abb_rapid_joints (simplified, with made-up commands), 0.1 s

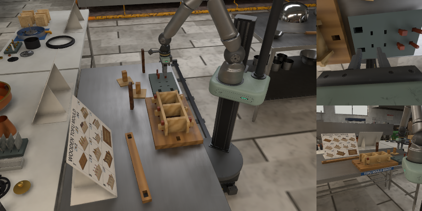R joints 71 23 -7 125 6 32 -29, 127 -395 141, 1 0 -100, -81 -58 -1, 36. Torso joints 582. Base. Camera 1421 211 969, -71 -36 -61, -45 90 -1
MoveAbsJ [71.3,22.7,-7.5,125.3,6.2,32.3,-29.0], v10, fine, tool0;
g_MoveTo 35.8;
Set_torso [582.1];
Set_base [0.0,0.0,0.0];

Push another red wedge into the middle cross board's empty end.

MoveAbsJ [78.1,27.4,-7.4,119.3,6.6,33.5,-35.7], v400, fine, tool0;
Set_base [-0.1,-0.1,0.0];
